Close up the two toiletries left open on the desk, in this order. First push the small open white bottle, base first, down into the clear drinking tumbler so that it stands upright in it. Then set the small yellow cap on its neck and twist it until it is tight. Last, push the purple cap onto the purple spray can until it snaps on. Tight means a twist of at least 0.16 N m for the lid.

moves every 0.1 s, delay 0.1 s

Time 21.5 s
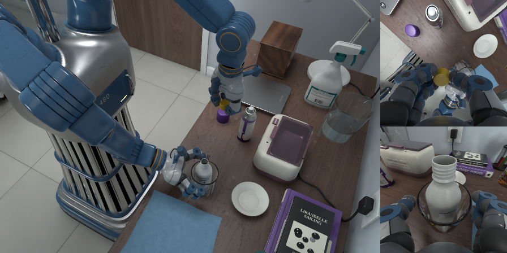C551 R509688355592538487484503401090t500443616i515556618m485555617e442596340 L526646386501600500541500409016t500520615i516482617m484481618e464557418

R498494501505502488500 L483509461500486501500
R499493501505503487500 L482510458500485500500
R498493501505503487500 L482510457500485500500
R498493501505502488500e497514498 L483509461499487500500
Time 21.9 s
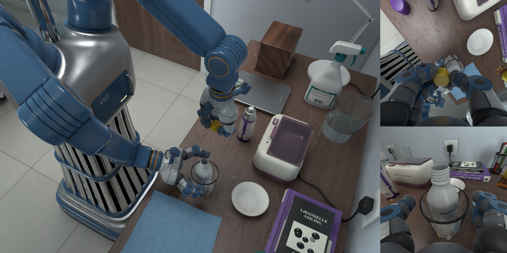C551 R509685355596521485482513403090t500443616i515556618m485555617e440602338 L518651368500600501560501420016t500520615i516482617m484481617e460567410

R499494501504502490500 L488511472499490500500e493526486
R500495502503502492500 L492513482499493500500e491527485
R499497501503501494500 L496514491e494521490
R499498500502501495500 L498513497500499500500
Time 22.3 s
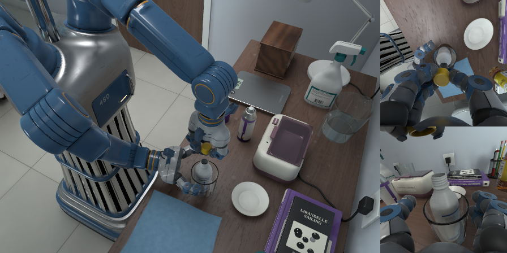C551 R509683356598508483481522404090t500443616i515556618m485555617e439608337 L512656355500600500572500431016t500520615i516482617m484481617e457579404

L500508501
R500499501
hold
L499499500
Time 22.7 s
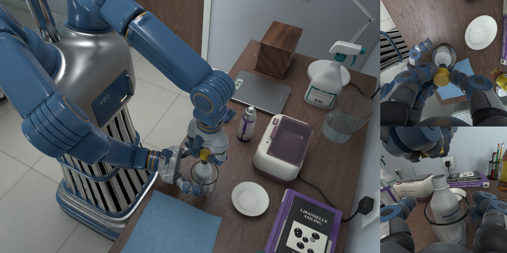C551 R509682356598503482482525405090t500443616i515556618m485556617e438610337 L512659355500600500573500431016t500520615i516482617m484481617e456582403

hold
hold
L500503500
R500499500 L500508500
R501499501 L500511500
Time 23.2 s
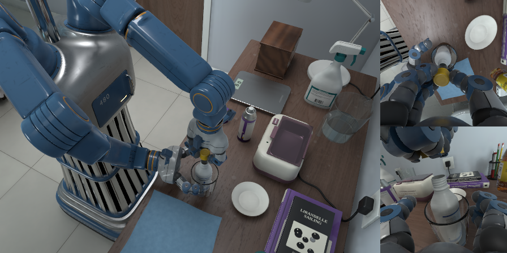C551 R509682356598504482482525405090t500443616i515556618m485556617e438610337 L512659354500600500573500431016t500520615i516482617m484481617e456582403

R501499501 L500510500
L500508500499500500500
R501499501 L499506500
L499505501
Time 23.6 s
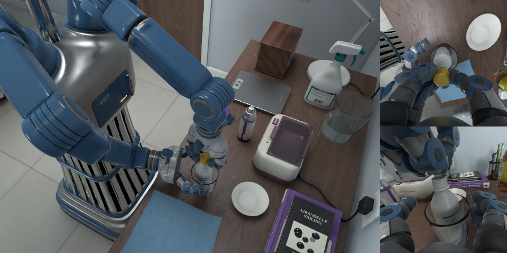C551 R509682356598504482482524405091t500443616i515556618m485556617e438610337 L512664354500600500573500431016t500520615i516482617m484481617e457585403

L500505500
Rm500499500 L500505500
L500505500
L500505501
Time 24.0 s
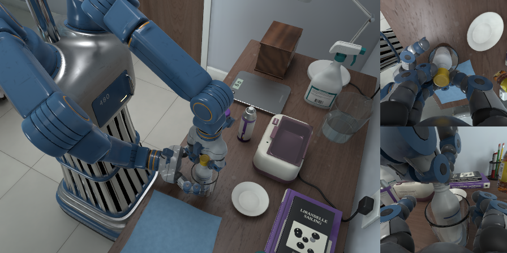C551 R509682356598504482482524405091t500443616i515556618m485556617e438610337 L512666354500600499573500431016t500520615i516482617m484481617e457586402

hold
Rm500498500
hold
hold
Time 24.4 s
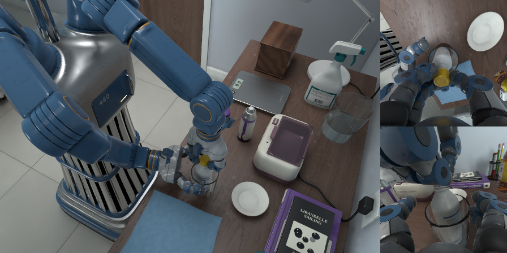C551 R509682356598503482482524405091t500443616i515556618m485556617e438610337 L512667354500600499573500431016t500520615i516482617m484481617e457586402

L500501501
L500496501
L500492501
L500487500
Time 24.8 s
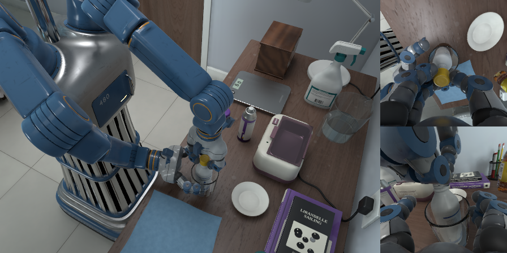C551 R509682356598504482482524405090t500443616i515556618m485556617e438610337 L512666354500600500573500431016t500520615i516482617m484481617e457585402

L499486500
Rm500498501 L499489500
L500494501
L500497500
